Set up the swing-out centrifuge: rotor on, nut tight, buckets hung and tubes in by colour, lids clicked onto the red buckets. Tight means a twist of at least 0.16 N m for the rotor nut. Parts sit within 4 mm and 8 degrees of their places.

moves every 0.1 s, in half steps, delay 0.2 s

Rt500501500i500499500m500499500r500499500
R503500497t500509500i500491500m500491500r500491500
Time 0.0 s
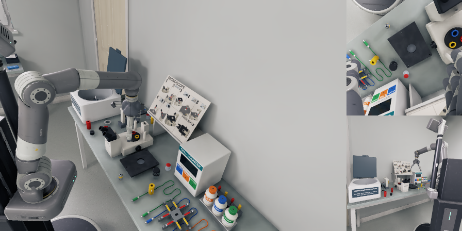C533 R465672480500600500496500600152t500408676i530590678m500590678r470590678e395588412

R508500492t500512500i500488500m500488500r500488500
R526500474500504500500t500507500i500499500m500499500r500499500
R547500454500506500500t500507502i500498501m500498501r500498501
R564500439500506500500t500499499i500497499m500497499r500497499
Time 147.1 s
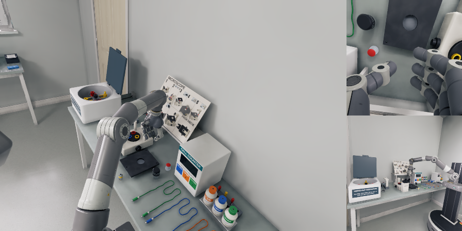C533 R495703501498600501427498568027t500474676i530524678m500524678r470524678e460623409

R565422459500540500500
R583406448500550500500
R590408444500556500500
R592432441500556500500
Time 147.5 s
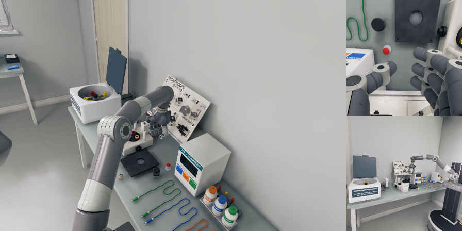C533 R511685491499600502453497588027t500474676i530524678m500524678r470524678e464617404

R594460441498556501500
R592482441498558501500
R592496443498558501500
R592500441500558500500
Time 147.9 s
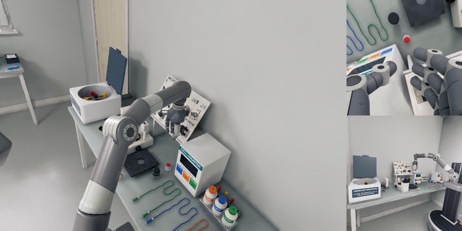C533 R529677480499600502490498599027t500474676i530524678m500524678r470524678e470614399

R594500441500556500500
R594500441499556498500e532512502
R592500443499556498500e535516505
R590500444500556500500e542518503
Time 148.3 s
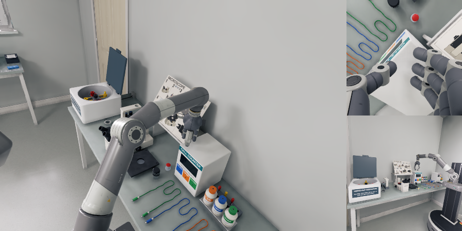C533 R550677467500600502534498594027t500474676i530524678m500524678r470524678e477615398

R592500441500558500500
R594502441500558500500
R592502443500556500500
R594504441499556498500
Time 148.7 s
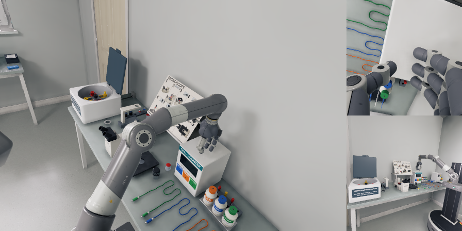C533 R570677454501600502571498571027t500474676i530524678m500524678r470524678e488620398

R594514441499556498500
R592538443500556500500
R592564443500558500500
R594584443500558500500
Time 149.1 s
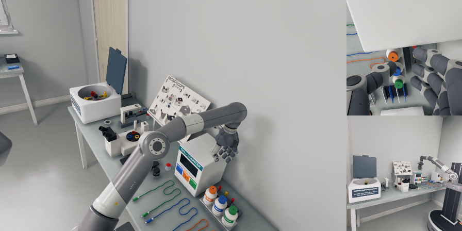C533 R593683440501600501596499529027t500474676i530524678m500524678r470524678e503629396

R590592444499554498500
R578598451501546498500
R560598463501536498500
R533598478499522498500e515546510
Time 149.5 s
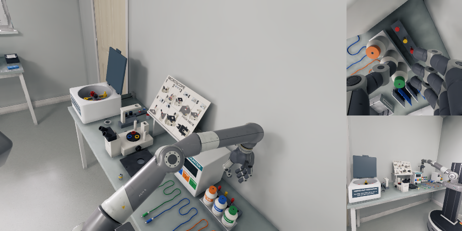C533 R611704428501600500600499491027t500474676i530524678m500524678r470524678e517642394

R514598492499508498500e498536523
R502590501501502498500
R501576502
R498552501
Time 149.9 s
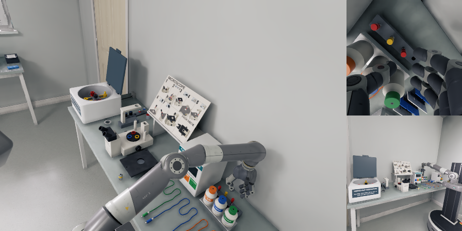C533 R615723426501600499599499483027t500474676i530524678m500524678r470524678e520651396

R498528501
hold
hold
R500500500
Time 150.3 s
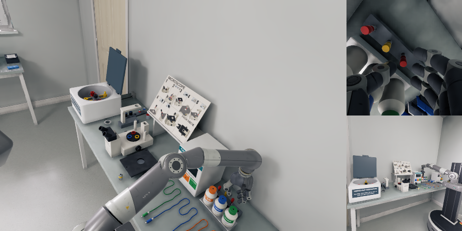C533 R614730426502600500599498483027t500474676i530524678m500524678r470524678e519653398

hold
hold
R498508499
R495520497
R495530497
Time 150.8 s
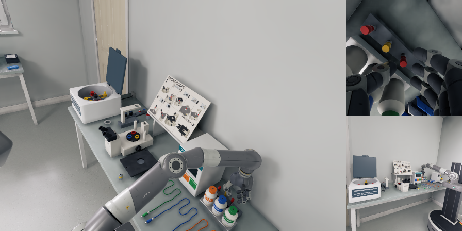C533 R614731426502600500599498483027t500474676i530524678m500524678r470524678e519653398

R497534497
R499526496
R499516498
hold
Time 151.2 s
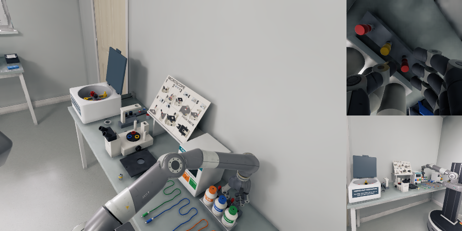C533 R614737426502600500599498483027t500474676i530524678m500524678r470524678e518654399

hold
Rt500505500i500496500m500496500r500495500
Rt500506500i500495500
Ri500495500m500496500r500494500
Rt500506500i500495500m500496500r500494500
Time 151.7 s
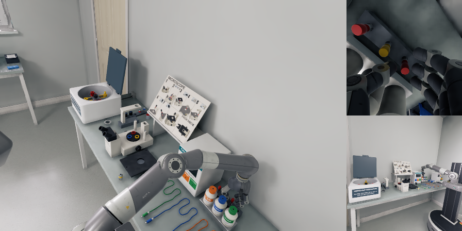C533 R614738426502600500599498483021t500477676i530521678m500522678r470521678e518655400

Ri500495500m500496500
Rm500496500
Rt500503499i500499500m500499500
Rt500506497i500499499m500498499r500497499
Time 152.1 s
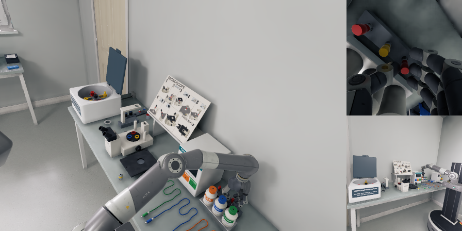C533 R614738426502600500599498483013t500482676i530516678m500518678r470515678e518655400

Rt500507497i500498499m500497499
Rt500504498i500499499m500497499
Rt500504499i500499500m500495499r500498499
R498498501m500495498
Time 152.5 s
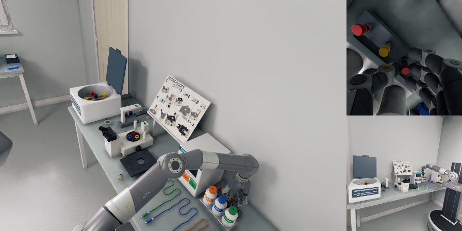C533 R614738426502600500599498483011t500485675i530514677m500519678r470513678e518655400

R498492501
R500478500t500503499
R500448500m500496499
R499420498t500502499
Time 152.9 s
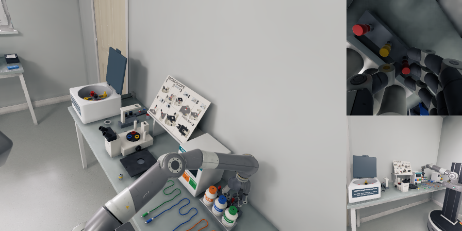C533 R614736426502600500599498483011t500485675i530514677m500519678r470512677e518654399

R499400498t500501500r500501501
R496392501
R483388507499496502500i500501500
R463388515499492502500e478460496
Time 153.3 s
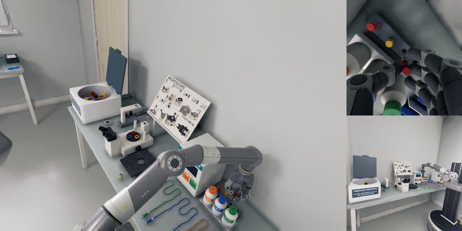C533 R614719426502600500599498483012t500484675i530514677m500519678r470512677e517646396

R435390526500486500500t500501500m500497499
R411390537500480500500
R397388541499476502500r500501500
R397388541499476502500t500501500m500498500
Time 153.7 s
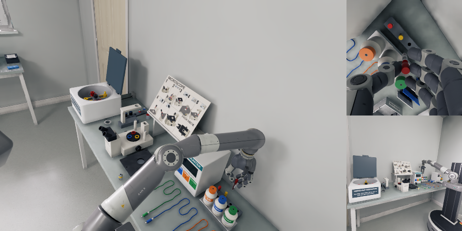C533 R603694430502600500600498491012t500484676i530514677m500519678r470513678e506633397

R395392542498476501500
R393394542498476501500
R393408542499476502500i500501500m500498499
R395428542499476502500
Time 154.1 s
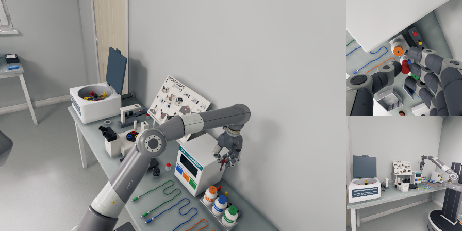C533 R581670439503600501600497509013t500483676i530514677m500519679r470514678e490618395

R395460542499476502500e431470496
R392484545499474502500t500501499
R394496544499476502500
R395500542501476502500
